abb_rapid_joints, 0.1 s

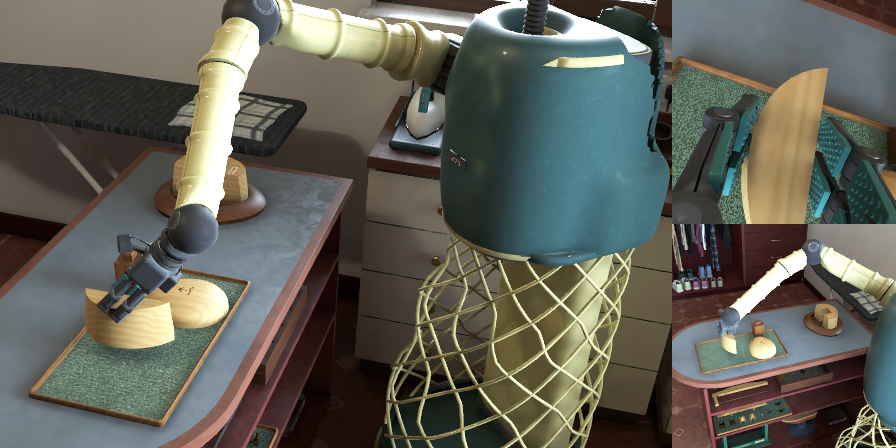R joints 110 5 46 80 80 69 118, 929 -11 930, 48 -42 -77, -65 -76 0, 48. Torso joints 653. Base. Camera 1284 1393 1917, -43 -75 -50, -88 47 5
MoveAbsJ [110.5,5.0,46.4,80.2,80.0,69.2,117.9], vmax, fine, tool0;
g_MoveTo 48.2;
Set_torso [653.1];
Set_base [0.0,0.0,0.0];

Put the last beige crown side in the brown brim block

MoveAbsJ [113.9,5.9,48.1,80.9,82.5,71.2,115.2], vmax, fine, tool0;
g_MoveTo 38.4;
